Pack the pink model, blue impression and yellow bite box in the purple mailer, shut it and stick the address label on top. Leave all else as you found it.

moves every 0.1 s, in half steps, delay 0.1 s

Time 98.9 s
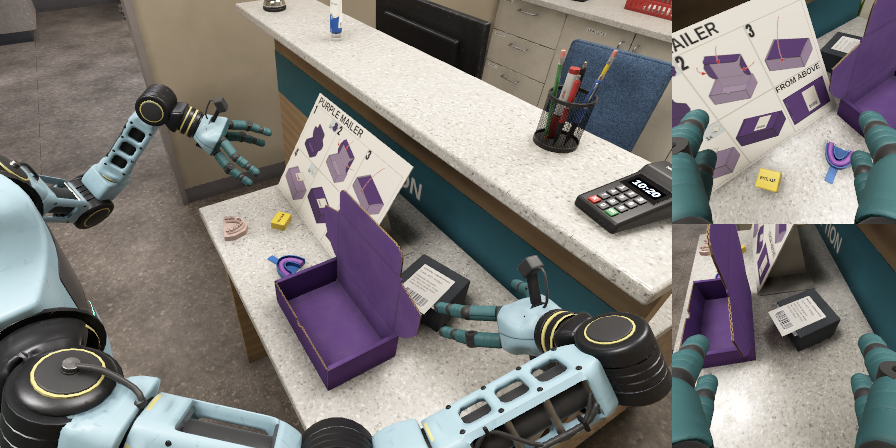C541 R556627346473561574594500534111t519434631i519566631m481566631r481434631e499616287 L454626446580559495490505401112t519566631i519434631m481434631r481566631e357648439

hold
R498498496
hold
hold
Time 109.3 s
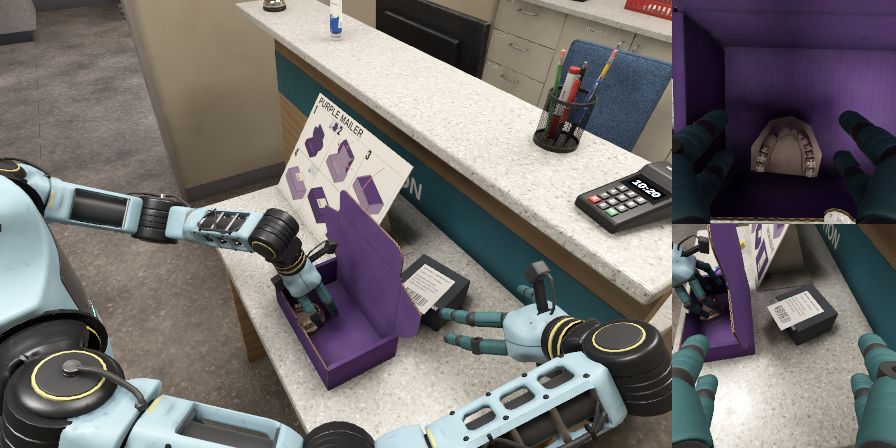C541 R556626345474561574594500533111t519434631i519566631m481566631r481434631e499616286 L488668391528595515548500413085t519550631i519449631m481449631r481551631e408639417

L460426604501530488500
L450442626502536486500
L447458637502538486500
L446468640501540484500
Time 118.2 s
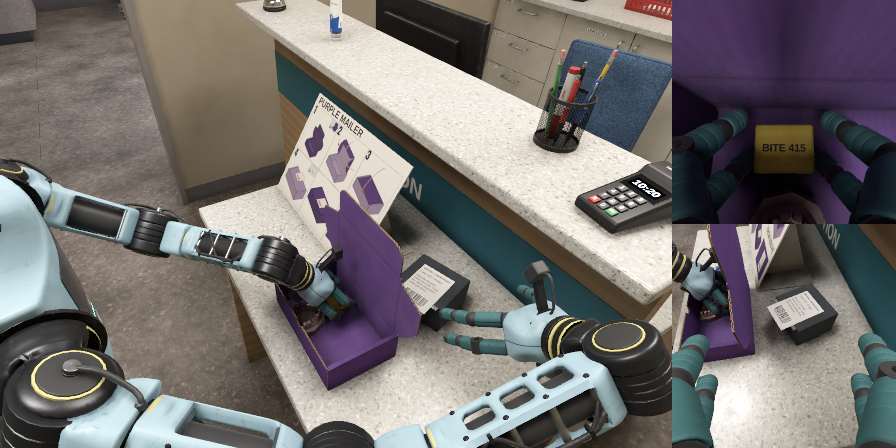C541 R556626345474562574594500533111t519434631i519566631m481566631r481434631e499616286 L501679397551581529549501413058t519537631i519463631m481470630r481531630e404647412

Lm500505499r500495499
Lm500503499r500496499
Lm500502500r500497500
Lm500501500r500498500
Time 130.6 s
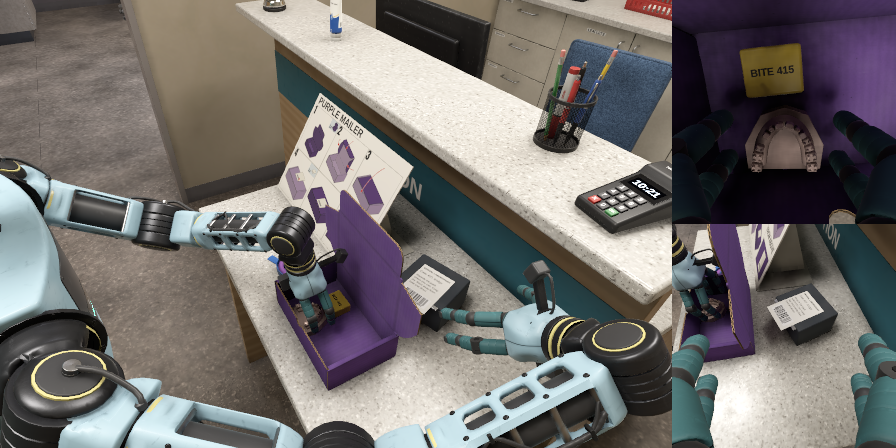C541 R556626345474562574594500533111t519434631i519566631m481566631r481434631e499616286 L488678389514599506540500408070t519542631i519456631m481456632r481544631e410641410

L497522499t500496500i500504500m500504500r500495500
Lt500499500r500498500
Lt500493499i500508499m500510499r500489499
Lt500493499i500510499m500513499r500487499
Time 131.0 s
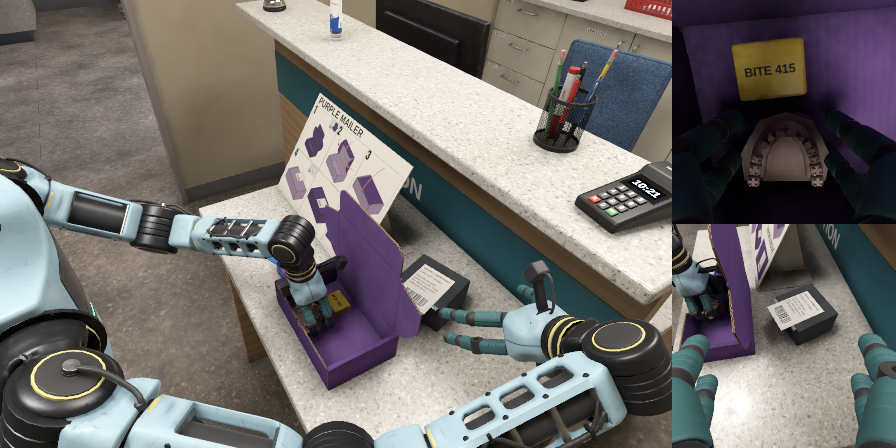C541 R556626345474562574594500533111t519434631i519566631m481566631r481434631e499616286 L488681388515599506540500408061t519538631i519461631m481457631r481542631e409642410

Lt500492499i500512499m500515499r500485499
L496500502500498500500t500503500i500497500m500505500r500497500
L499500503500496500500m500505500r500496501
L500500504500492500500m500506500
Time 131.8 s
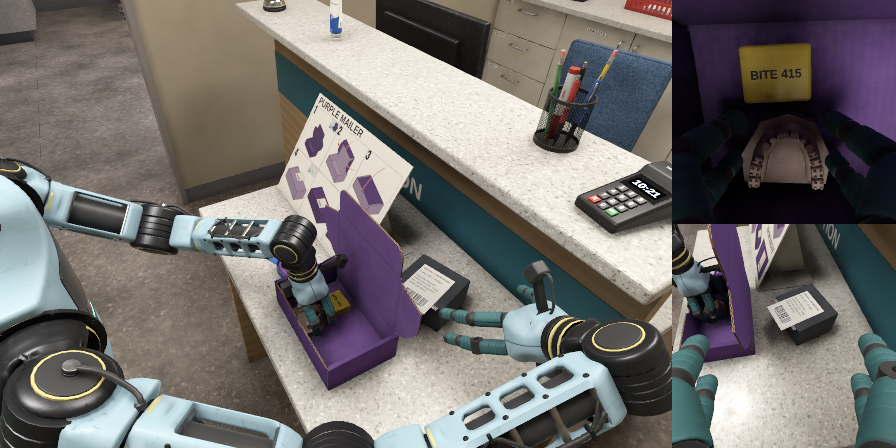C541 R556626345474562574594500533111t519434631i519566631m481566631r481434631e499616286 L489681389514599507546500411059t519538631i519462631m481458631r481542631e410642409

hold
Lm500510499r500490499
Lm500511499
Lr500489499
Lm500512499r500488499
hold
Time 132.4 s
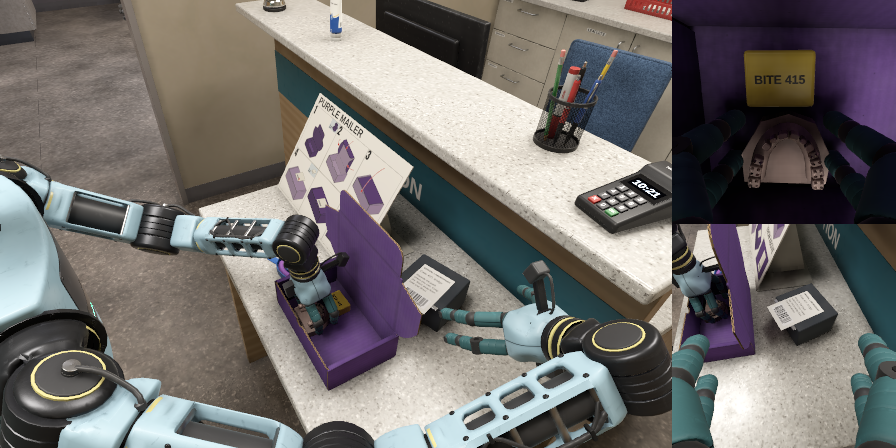C541 R556626345474562574594500533111t519434631i519566631m481566631r481434631e499616286 L490681390514599507549500413059t519538631i519462631m481459631r481542631e410641409

Lt500513500i500487500m500499501r500500501
Lt500520500i500479500m500488502r500512502
L497498499t500519500i500480500m500484501r500515502
Lm500484500r500516501
Lm500490499r500510499
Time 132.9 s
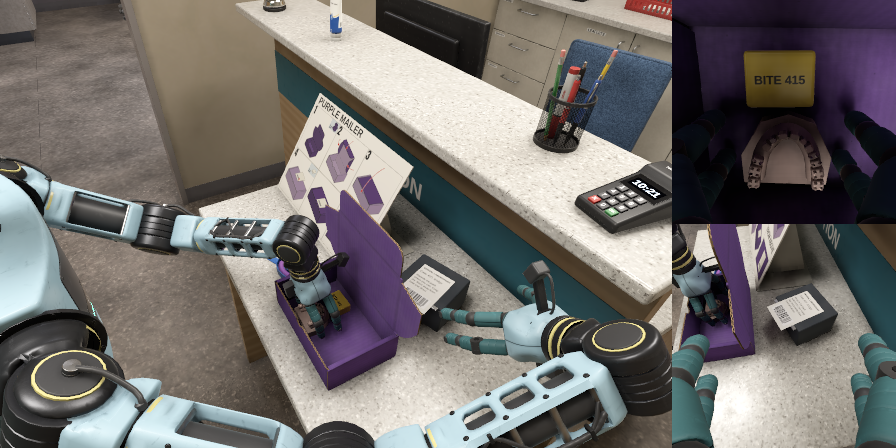C541 R556626345474562574594500533111t519434631i519566631m481566631r481434631e499616286 L490681389514599507549500413098t519557631i519443631m481446632r481555633e410641408

hold
Lt500501500m500498499r500501499
Lr500500499
L496488502
L496470502
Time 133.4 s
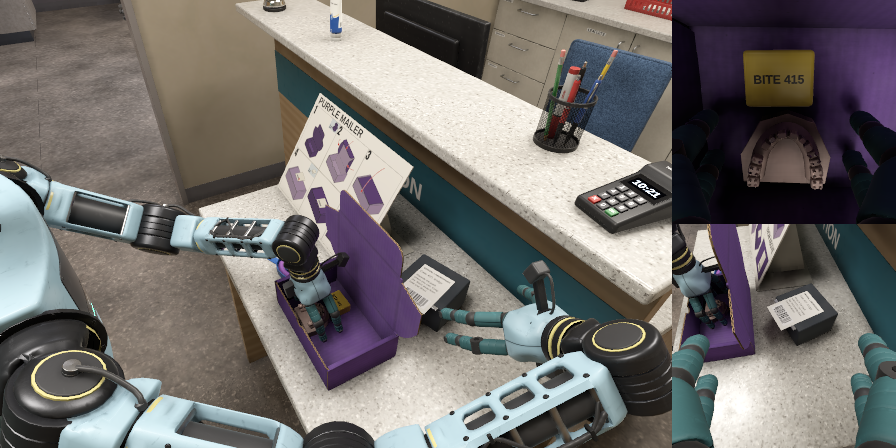C541 R556626345474562574594500533111t519434631i519566631m481566631r481434631e499616286 L490681389514599507549500413102t519559631i519441631m481441631r481559631e411641409

L495440504
L494408507500504496500
L487394519501516488500e501478535
L475402540500530476500e474496563
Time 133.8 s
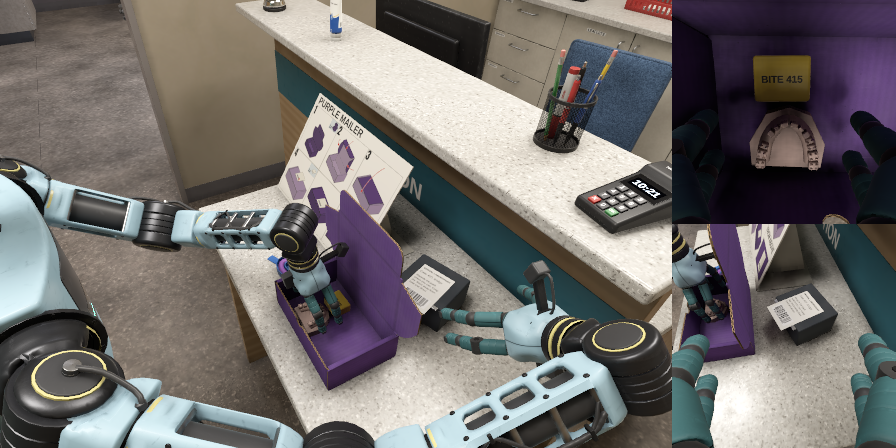C541 R556626345474562574594500533111t519434631i519566631m481566631r481434631e499616286 L490670390515599507547499412102t519559631i519441631m481441631r481559631e412638411

L464422561500542467500e444514583
L457442573499550461500e422526589
L455460574501554460500e409530584
L455474574501554460500e397530576
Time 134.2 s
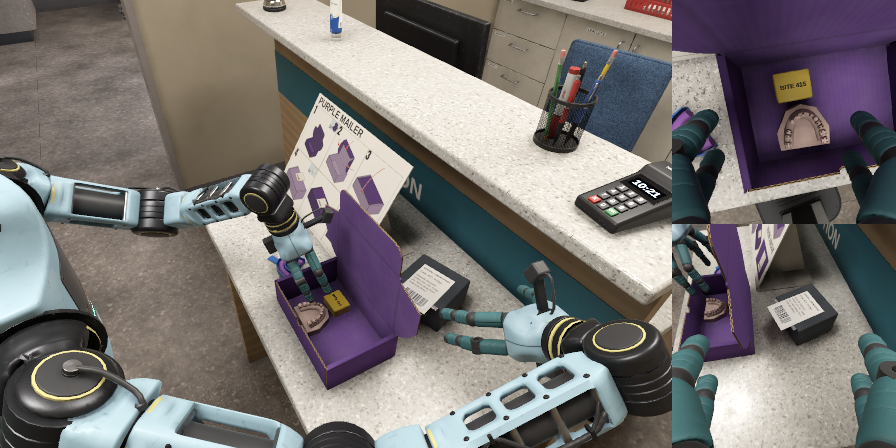C541 R556626345474562574594500533111t519434631i519566631m481566631r481434631e499616286 L484656401539592500520492402102t519559631i519441631m481441631r481559631e400642425

L457488573501554460500
L457502575499554459500
L457516575500554458500
L457528575500554458500
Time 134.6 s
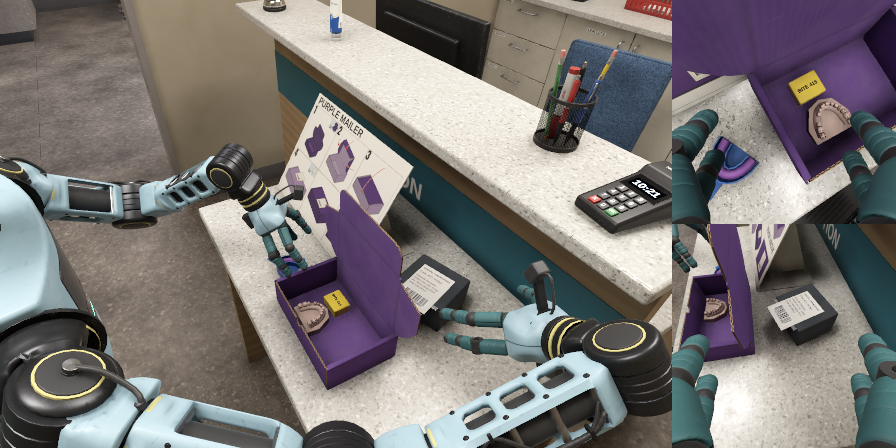C541 R556626345474561574594500533111t519434631i519566631m481566631r481434631e499616286 L478655412555582487490491401102t519559631i519441631m481441631r481559631e379647435

L458538572500552458500
L461546569499548461500
L471548555499536470500
L481550535500520480500
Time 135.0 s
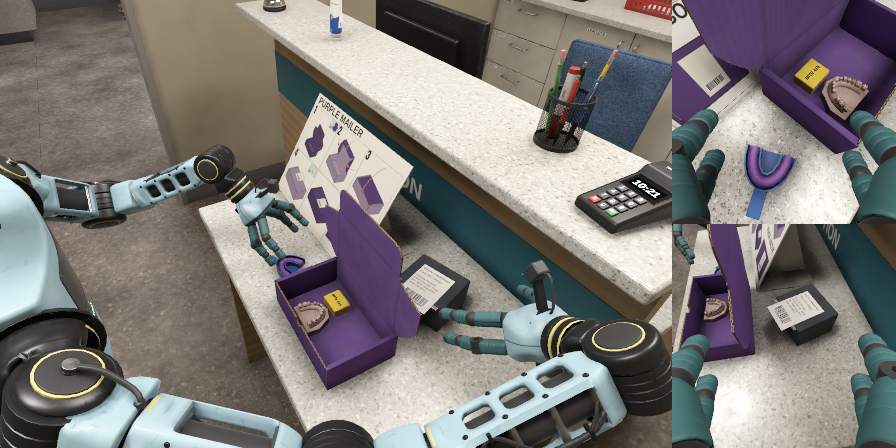C541 R556626345474562574594500533111t519434631i519566631m481566631r481434631e499616286 L471661423566568468459498409102t519559631i519441631m481441631r481559631e361649438

L491540515
hold
hold
L497502499
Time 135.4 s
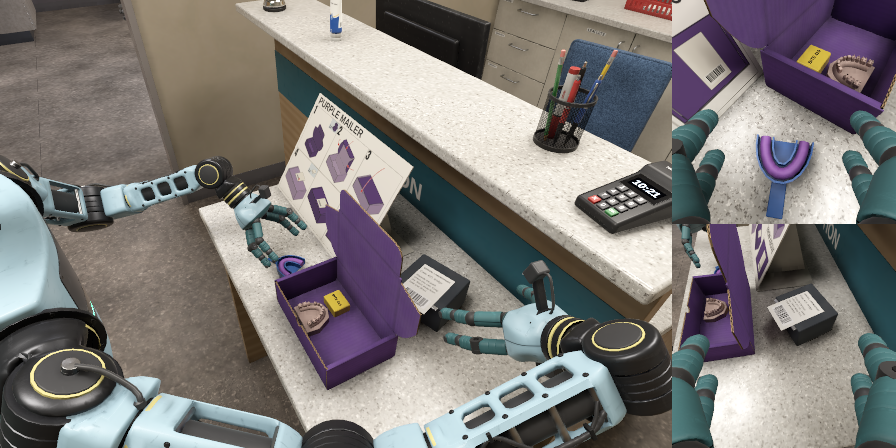C541 R556626345474562574594500533111t519434631i519566631m481566631r481434631e499616286 L470667426568564464453500412102t519559631i519441631m481441631r481559631e359651437

hold
hold
R483510501500494500500t500506500i500494500m500494500r500506500 L503516497t500493500i500506500m500506500r500494500
R469524504497490499500t500512500i500488500m500488500r500512500 L507534492501502502500t500487500i500512500m500512500r500488500
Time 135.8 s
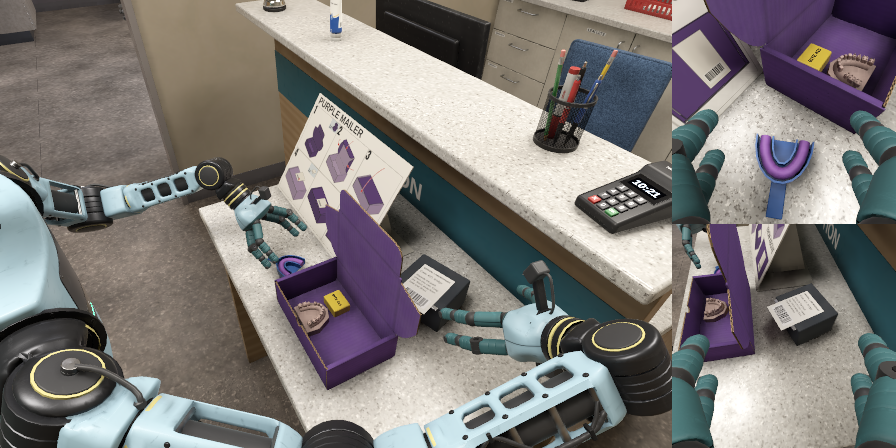C541 R555627345473562574594500534111t519435631i519565631m481565631r481435631e499616286 L470668426568564464454500411100t519558631i519442631m481442631r481558631e359651436

R445542505497482497500t500512500 L511546490i500512500m500512500r500488500
R429556509497478497500t500511500i500489500m500489500r500511500 L514548491t500488500i500511500m500512500r500488500
R423564514497476499500t500511500i500489500m500489500r500511500e478544466 L512546492t500488500i500512500m500512500r500488500
R428564520497478499500t500511500i500489500m500489500r500511500 L508540494t500488500i500512500m500512500r500488500
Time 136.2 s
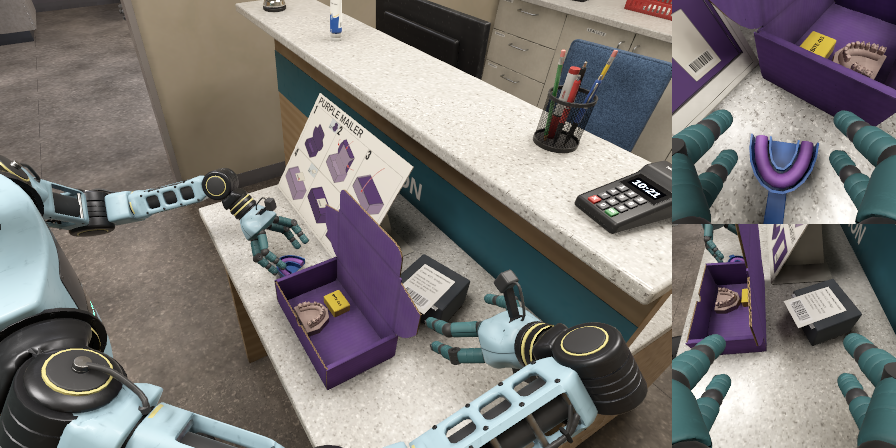C541 R545636347466564569590499544085t519450631i519552631m481552631r481449632e496623280 L473676424567565464453500412071t519542631i519455631m481455631r481544631e361653434

R445552523t500511500i500489500m500489500r500511500 L505526496t500494500i500512500m500512500r500488500
R464536523498492501500t500511500i500489500m500489500r500511500 Lt500495500i500505500m500505500r500495500
R482520517t500511500i500489500m500489500r500511500 Lt500497500i500505500m500499500r500501500
Rt500511500i500489500m500489500r500511500 Lt500496500i500504500m500505500r500495500
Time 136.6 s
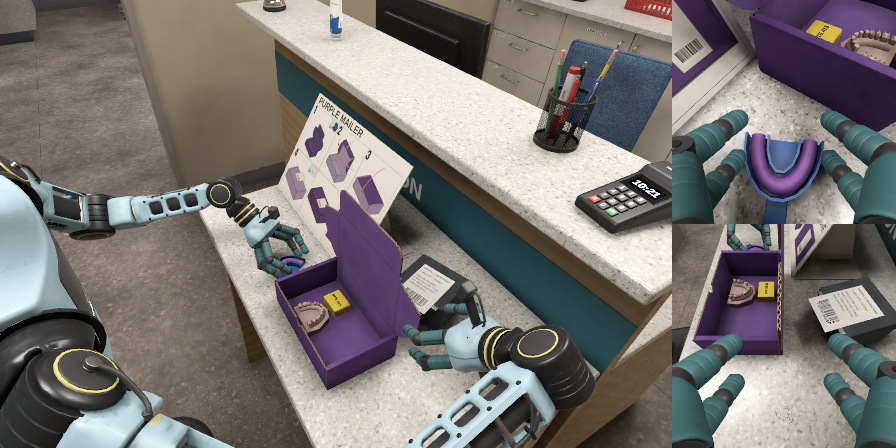C541 R538643350462564566587500550056t519465631i519538632m481538632r481463632e494627278 L474679424567565464453500412053t519534631i519465631m481460631r481540631e361654433

Rt500510500i500489500m500489500r500511500 Lt500491498i500515497m500517498r500483498
Rt500505500i500494500m500494500r500506500 Lt500484496i500525493m500529494r500471494
Rt500504499i500495499m500495499r500505499 Lt500485496i500524493m500530493r500471493
Rt500503499i500496499m500496499r500504499 Lt500506502i500491502m500506500r500494500
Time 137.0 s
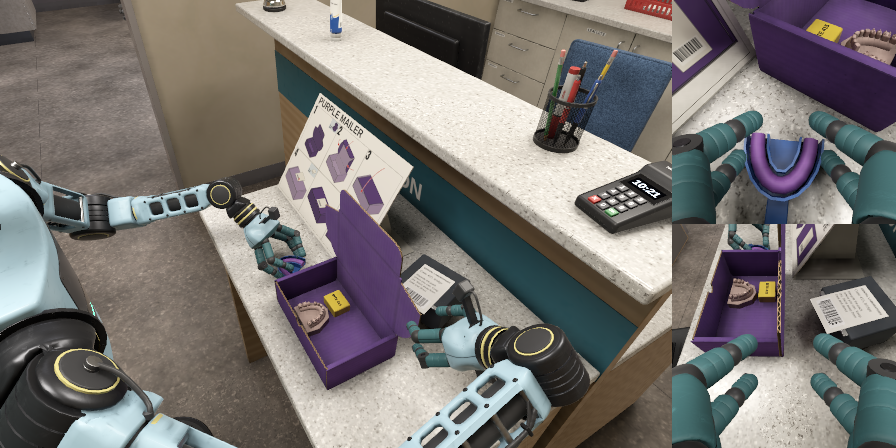C541 R538644351462564566587500550041t519472631i519530632m481530632r481470632e494628279 L474679424567565464453500412020t519520628i519485627m481462631r481538631e361654433

Rt500507498i500491498m500491498r500510498 Lt500512503m500507500r500493500
Rt500502500i500497500m500497500r500503500 Lm500508500r500492500
Rt500505499i500491498m500491498r500509498 Lm500510500r500490500
Rt500497501i500501501m500501501r500498501 Lm500511499r500489499
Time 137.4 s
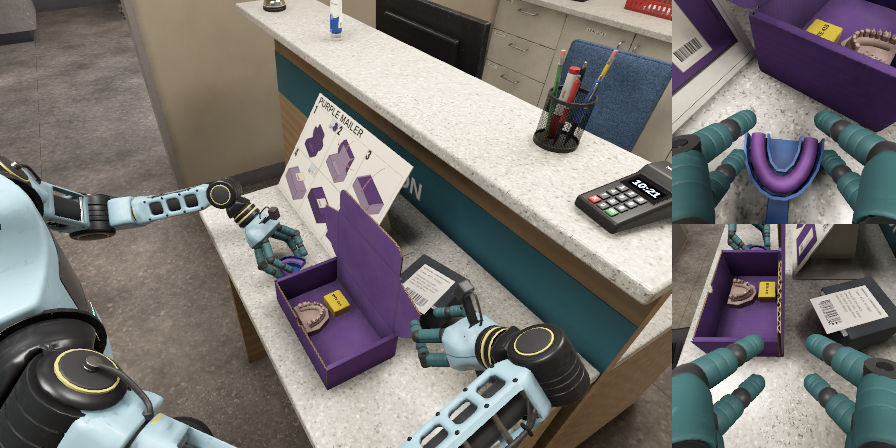C541 R538643351462564566587500550031t519477630i519524630m481524630r481476630e494628279 L474679424567565464453500412047t519532631i519469631m481461631r481539632e361654433

Li500499500m500513499r500488499
Ri500504501m500504501 Lm500514499r500487499
Lm500515498r500486498
Lm500516498r500484498
L497486499t500503500i500497500m500514498r500486498
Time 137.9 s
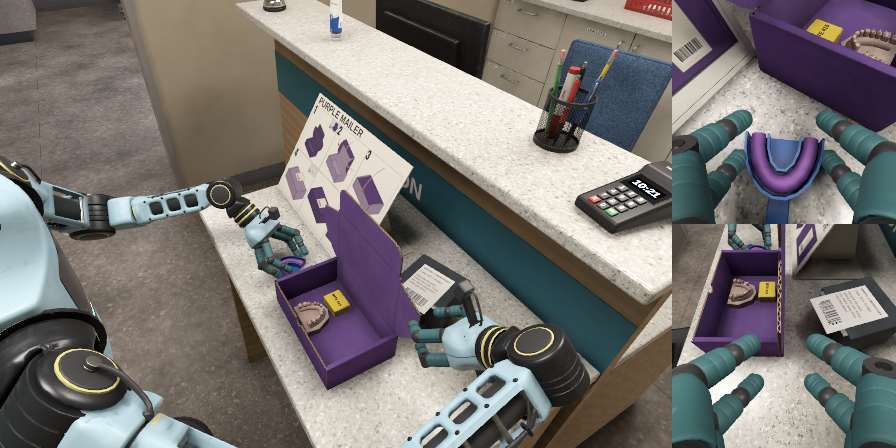C541 R538643351462564566587500550035t519474631i519526631m481526631r481474631e494628279 L474679424567565464453500412049t519532631i519468631m481462631r481538632e361654433

L497466499r500485498
L498438492500506500500m500515498
L499410478500516500500m500516498r500484498
L502400462501530502500r500484497
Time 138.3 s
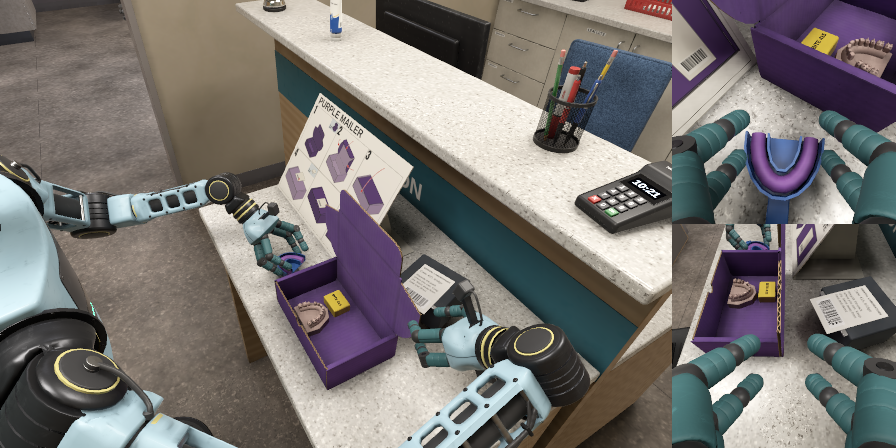C541 R538643351462564566587500550035t519474631i519526631m481526631r481474631e494628279 L474673423567565463451500413054t519535631i519465631m481462631r481538631e363652435

L508408446501542502500m500517498r500483497
L519430432502550504500m500518497r500482497
L532454421504556505500r500482497
L546474413504550505500m500519497r500481497
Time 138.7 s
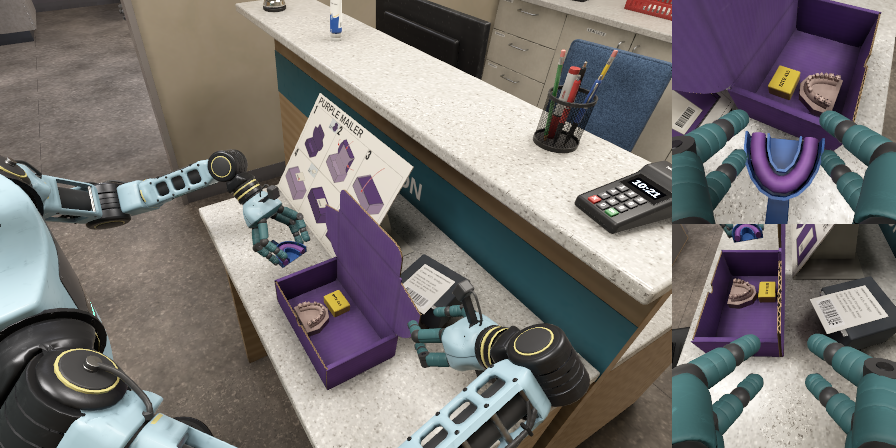C541 R538643351462564566587500550035t519474631i519526631m481526631r481474631e494628279 L476659413555566449432500427054t519535631i519465631m481462631r481538631e376647437

L559488400502538504500
L570494390500526500500m500520496r500480496
L575498386497516497500
L577498385496510495500m500521496r500479496
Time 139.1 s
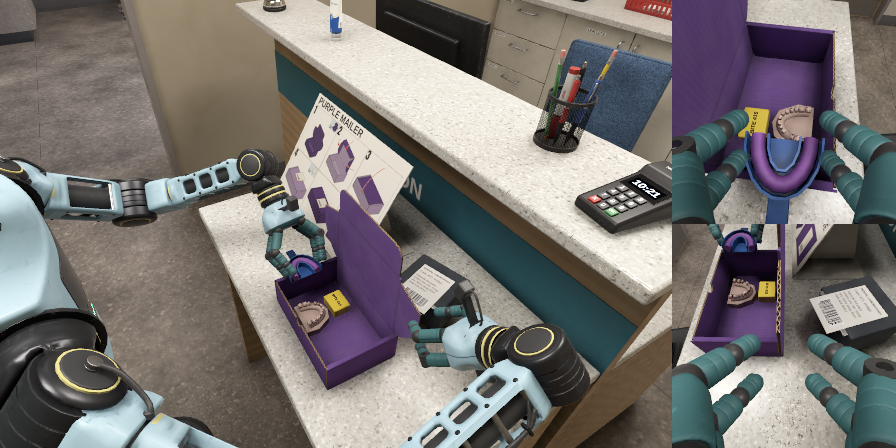C541 R538644351462564566587500550035t519474631i519526631m481526631r481474631e494628279 L486657396541568439417499444054t519535631i519465631m481462631r481538631e393643431

L577500385496508495500
L576500388496508495500m500522496r500478496
L571500392498506496500r500477496
L556508412498504496500m500523496
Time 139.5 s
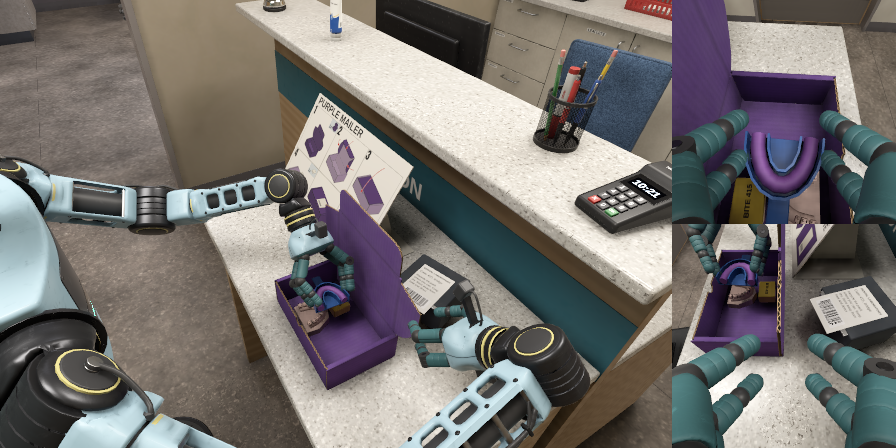C541 R538644351462564566587500550035t519474631i519526631m481526631r481474631e494628278 L500657377537565434414499450054t519535631i519465631m481462631r481538631e407639419

L538518443498502496500r500476496
L518524472m500524495
Lr500475495
Lm500525495
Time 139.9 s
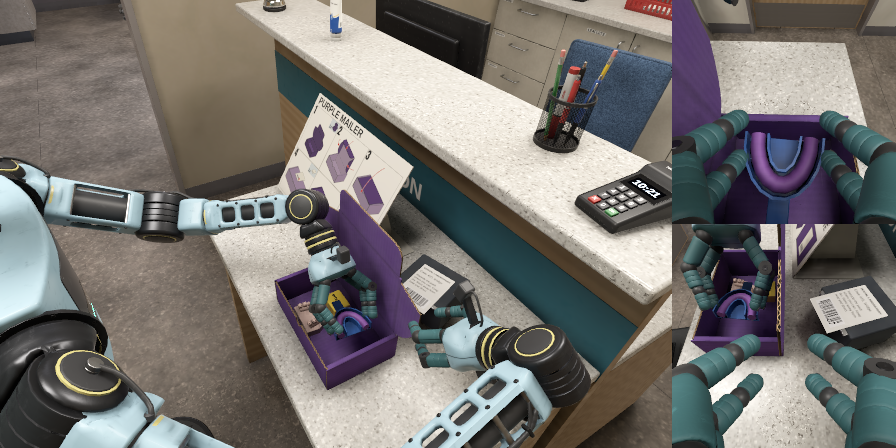C541 R538644350462564566587500550035t519474631i519526631m481526631r481474631e494628279 L507660367537564433412499452054t519535631i519465631m481462631r481538631e411638413

Lr500474495
Lm500526495
Lr500473495
L496502502t500505500i500495500m500522496r500477496
L496518502
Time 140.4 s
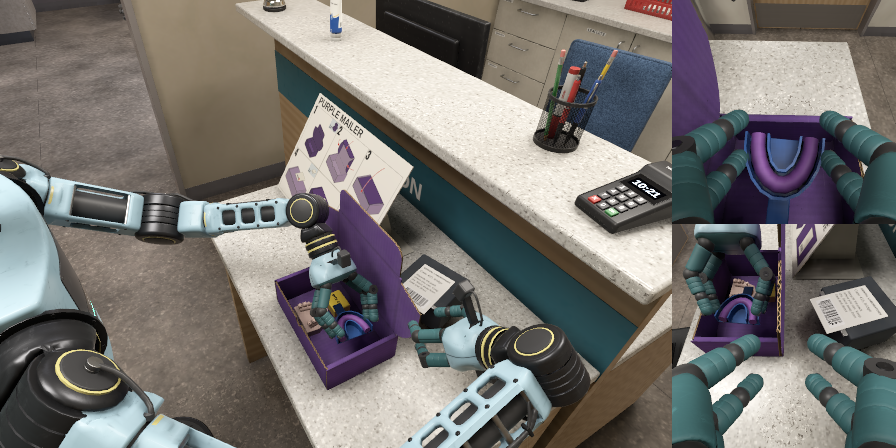C541 R538643350462564566587500550035t519474631i519526631m481526631r481474631e494628279 L507660367537564433413500451054t519535631i519465631m481462631r481538631e411638413

L496536502t500504500r500478496
L497556499m500521496
L497566499
L497564499r500479497
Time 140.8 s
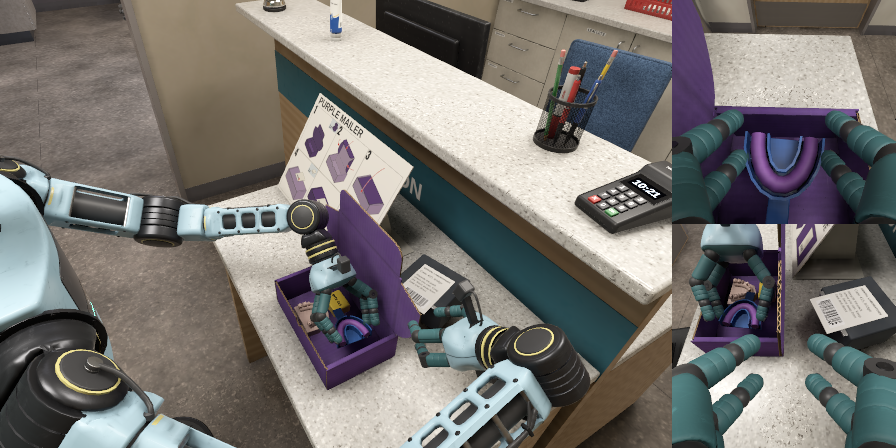C541 R538643351462564566587500550035t519474631i519526631m481526631r481474631e494628279 L507669367537564433413500451063t519540631i519460631m481462631r481538631e410640411

L496556500m500520497
L496542502r500480497
L496532502
L496520502m500519497
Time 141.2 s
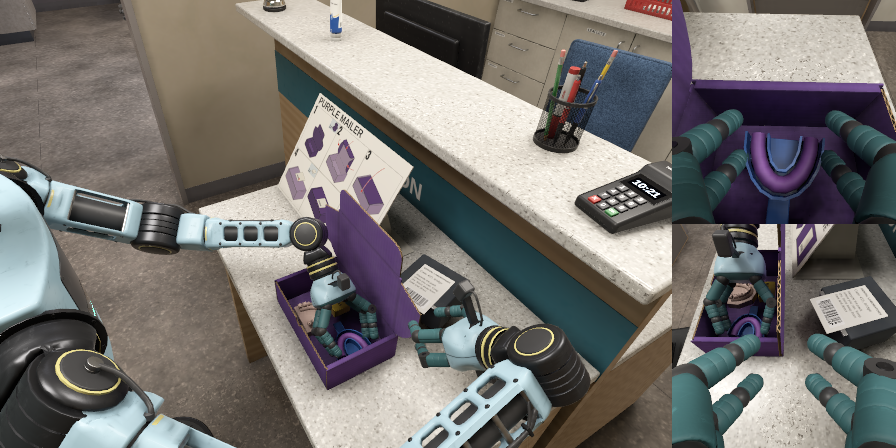C541 R538643351462564566587500550035t519474631i519526631m481526631r481474631e494628279 L507677367537564433413500451063t519540631i519460631m481462631r481538631e410642409

Lr500480497
Lr500481497
Lm500518497
hold
hold
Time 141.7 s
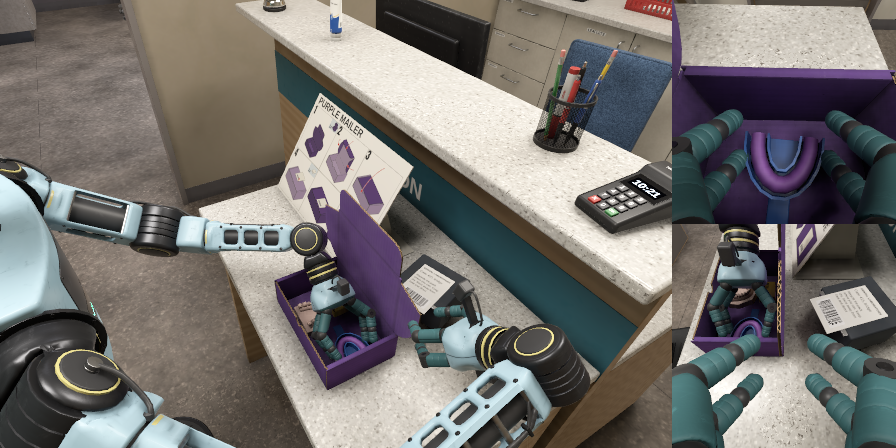C541 R538643350462564566587500550035t519474631i519526631m481526631r481474631e494628279 L507679367537564433413500451063t519540631i519460631m481462631r481538631e410642409

Lt500506500i500494499m500511499r500488499
L497496499i500494500m500509500r500490500
Lm500508500r500491500
Lm500507500r500492500
Lm500506500r500494500
Lm500505500r500495500
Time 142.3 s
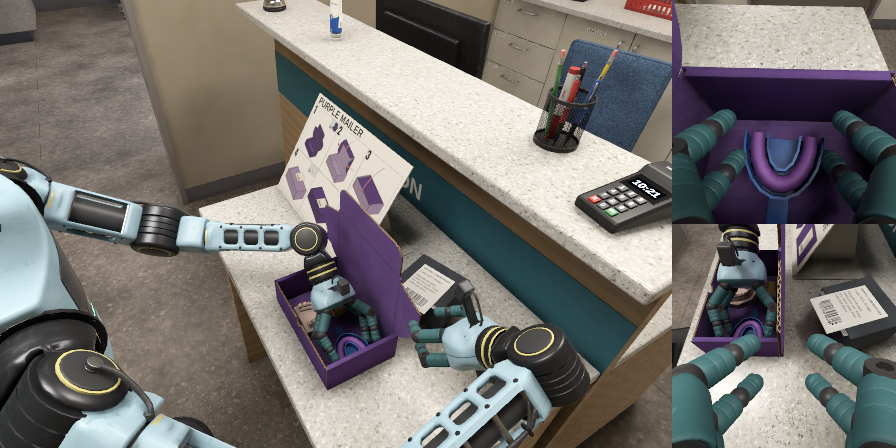C541 R538643351462564566587500550035t519474631i519526631m481526631r481474631e494628279 L507678367537564433413500451075t519545631i519455631m481460631r481539632e410642409

Lm500504500r500497500
Lm500502500r500498500
Lm500501500r500499500
Lm500501500r500501500
Lm500499500r500501500
L496496502m500498500r500502500
L496482502m500497500r500503500
L496466502m500495499r500504499e504488514
L497440499r500504499
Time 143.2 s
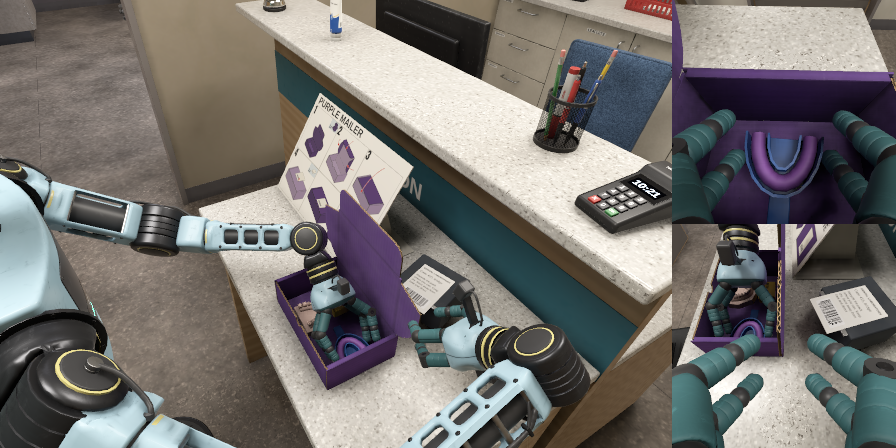C541 R538643350462564566587500550035t519474631i519526631m481526631r481474631e494628279 L507676367538564433413500451075t519545631i519455631m481458631r481542632e410642410

L497424499
L497418499m500498500r500502500
L496428500
L496452502
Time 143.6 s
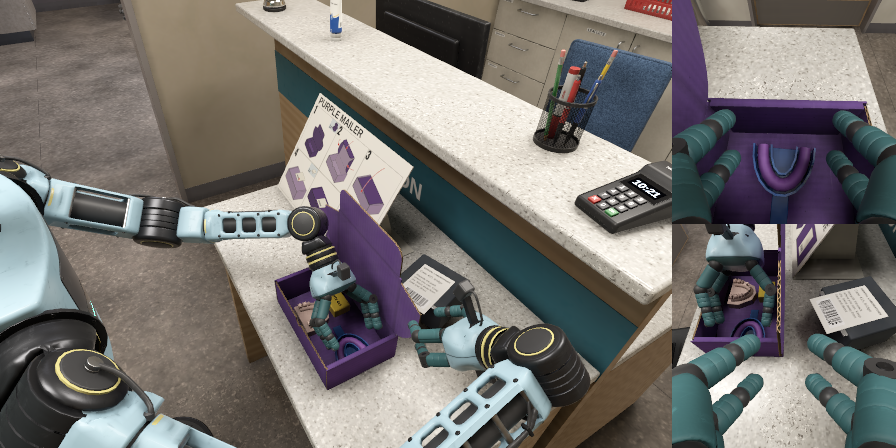C541 R538643351462564566587500550035t519474631i519526631m481526631r481474631e494628279 L507665367538564433413500451075t519545631i519455631m481455631r481545631e411638413

hold
L497492499
L497496499
hold
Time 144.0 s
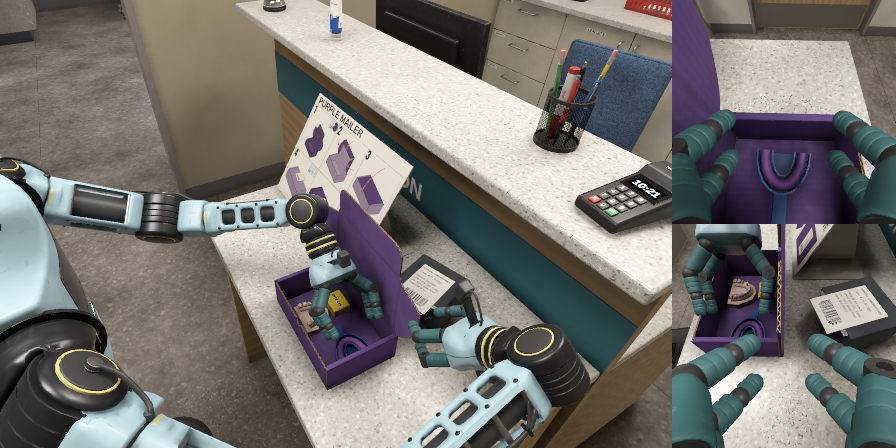C541 R538644351462564566587500550035t519474631i519526631m481526631r481474631e494628279 L507661367537564433413500451075t519545631i519455631m481454631r481545631e411638413

hold
L484490518502502499500t500488500i500511500m500512500r500488500
L472482539503502501500
L450468569505504502500t500488500i500511500m500512500r500488500
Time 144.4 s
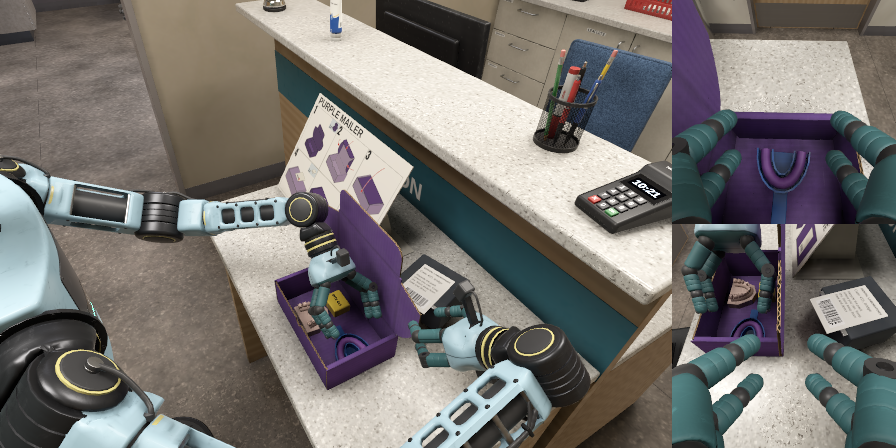C541 R538644350462564566587500550035t519474631i519526631m481526631r481474631e494628279 L505659370537565433413500451061t519537631i519461632m481461631r481539631e410638415

L435456594505506502500t500489500i500512500m500512500r500488500
L424448612508510503500t500495500i500510500m500505500r500495500
L415444621508510503500t500495500i500505500m500505500r500495500
L413440626509512505500t500499500m500501500
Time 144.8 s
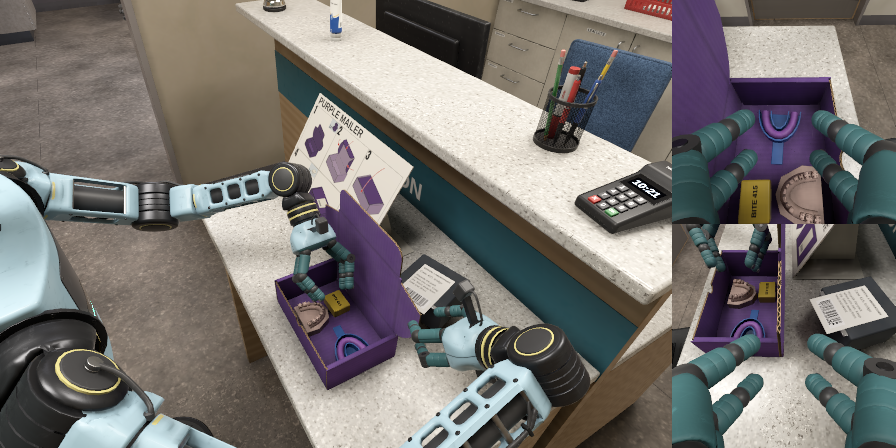C541 R538643351462564566587500550035t519474631i519526631m481526631r481474631e494628279 L494652387534568435411501455041t519529631i519472632m481470631r481530631e402638427

L412440629507510506500t500495499i500507498m500508498r500492498
L421438634507510506500t500498500i500502500m500504500r500497500e460460565
L438440637507506506500t500495499i500509498m500507499r500493499
L477444641507500506500t500501501i500499501m500500501r500501501
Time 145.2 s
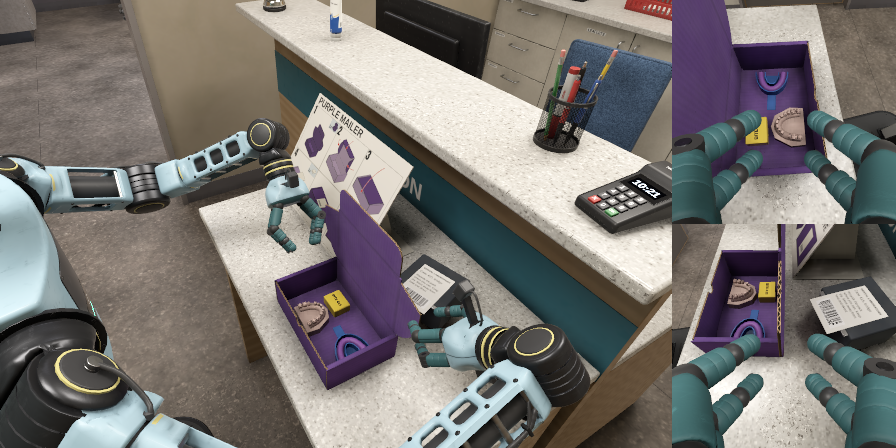C541 R538643351462564566587500550035t519474631i519526631m481526631r481474631e494628279 L480642409529572437409501459034t519525631i519475631m481475630r481525631e394633438

L519452637506492504500i500499500
L556466622506488504500
L571480597505484502500
L559502552
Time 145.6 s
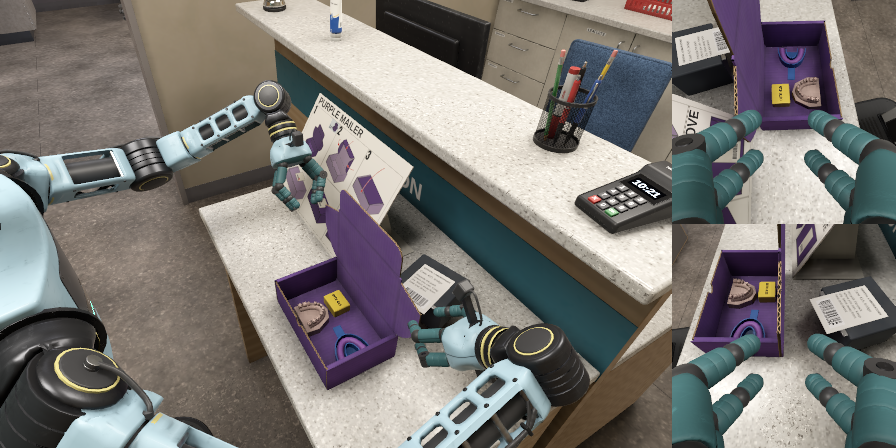C541 R538644351462564566587500550035t519474631i519526631m481526631r481474631e494627278 L487636431531574440411500454036t519526632i519475631m481475631r481526631e401619439

L537518514
L517518494
L506510493
hold
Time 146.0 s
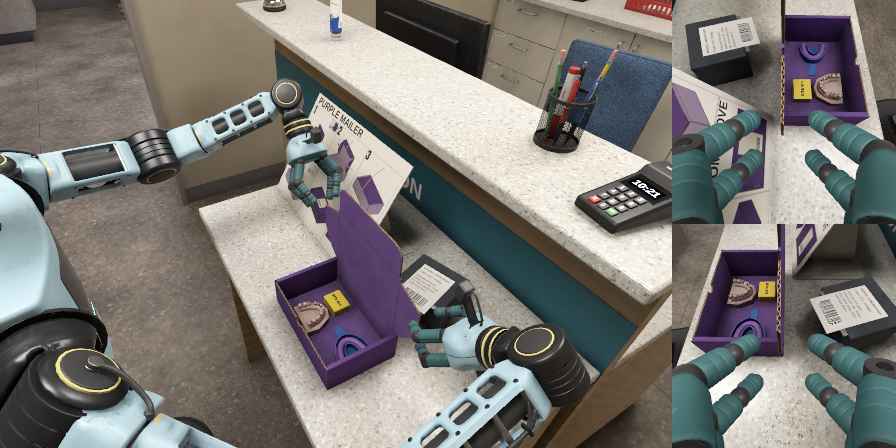C541 R538643350462564566587500550035t519474631i519526631m481526631r481474631e494627278 L492638432532574442412500452036t519526632i519474631m481474631r481526631e405616437

hold
L496500500
hold
hold
R489506510t500505500i500495500m500495500r500506500 L500510491t500494500i500505500m500505500r500494500
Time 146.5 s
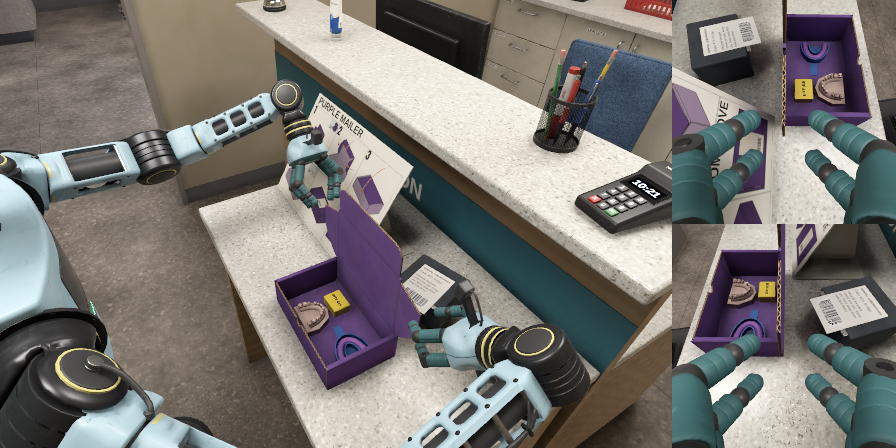C541 R538643351462564566587500550035t519474631i519526631m481526631r481474631e494627278 L492638432533575442413501451036t519526632i519474631m481474631r481526631e405617437

R484514518502502499500 L503520483498498501500
R480522524t500505500 L507526477t500494500m500505500
R480522524t500505500i500495500m500495500r500506500 L507526477t500494500i500505500m500505500r500494500
R482522524t500505500i500495500m500495500r500506500 L509526476t500494500i500505500m500505500r500494500
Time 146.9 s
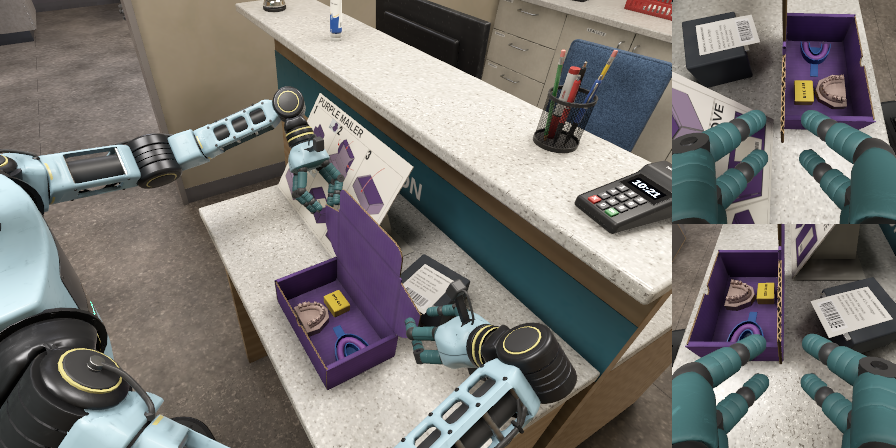C541 R536647354463564567587500549025t519480631i519521631m481521631r481480631e493630278 L494642429533574442413500451024t519520632i519479631m481480631r481520631e405619436

R482520524t500505500i500495500m500495500 L507526477t500494500m500505500r500494500
R484518523t500505500i500495500m500495500r500506500 L506522480t500494500i500504500m500505500r500494500
R485516520t500505500i500495500m500495500r500506500 L506520484t500494500i500504501m500505500r500494500
R490510511t500505500i500495500m500495500r500506500 Lt500494500i500504501m500505500r500494500
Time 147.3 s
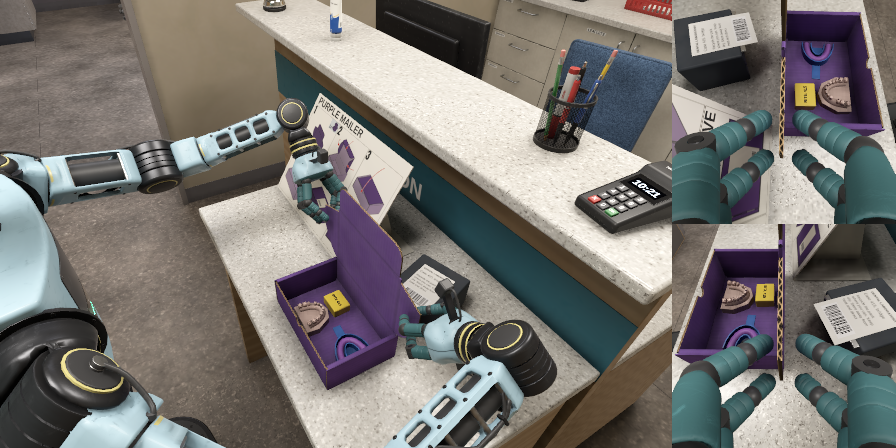C541 R533650358462564567587500549013t519486631i519515631m481515631r481487631e492632279 L495646426533574442413500451012t519512632i519484631m481485631r481513631e406621434

R494504505t500505500i500495500m500495500r500506500 L499506494t500494500i500505500m500505500r500494500
Rt500505500i500495500m500495500r500506500 Lt500494500i500506500m500505500r500494500
Rt500505500i500495500m500495500r500506500 Li500506500m500505500r500494500
Rt500505500i500495500m500495500r500500499 Lt500498500i500506500m500501500
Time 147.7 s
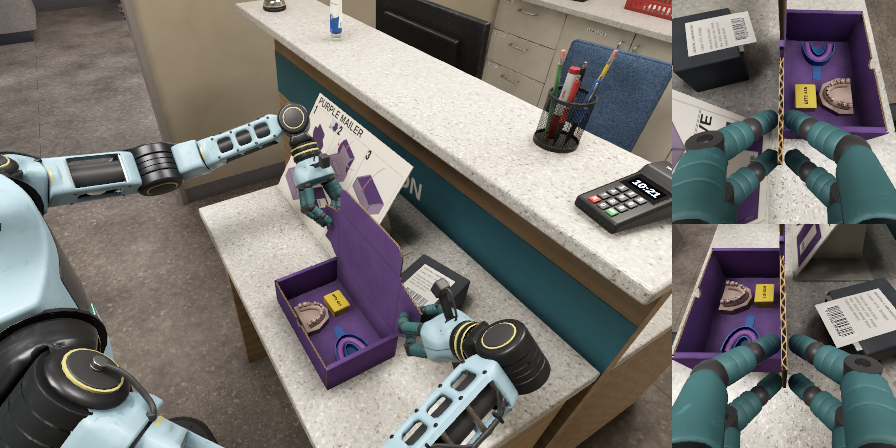C541 R533651358463564567587500549002t519492631i519510631m481510631r481492632e492632279 L496647425533574442413500451001t519506632i519489632m481490632r481507632e406622434

R496498502500502500500t500504500i500495500m500495500 L496500502500498500500t500497498i500503498m500503498r500497498
R491500504500510500500t500502499i500497499m500496499r500506498 L491500504500490500500t500493497i500508496m500508496r500493496
R484500508500522500500t500505497i500493496m500493496r500512495 L485500507500480500500t500490495i500512493m500513494r500488493
R474500510500532500500t500508495i500488493m500489494r500517493 L476498509500470500500i500514494m500514494r500488494
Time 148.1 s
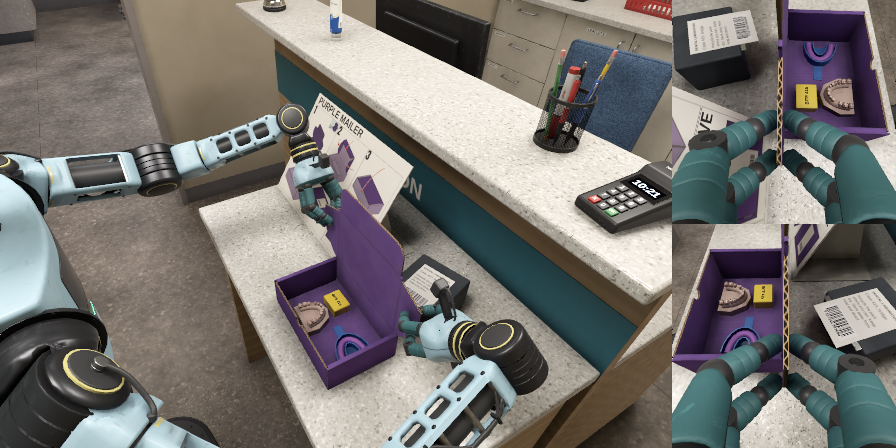C541 R532651359466564569590500544000t519493631i519509631m481509632r481493631e490633277 L495647425536575444416500446000t519505631i519490631m481490631r481505631e404624435

R468498512500538500500i500487493m500488493 L472498511500462500500i500513494
R463498515500544500500m500487493r500513494 L467498511499456498500e437542531
R462498518500548500500r500512495 L467498511499452498500
R456498520500552500500m500487494r500511495 L467498511497448499500
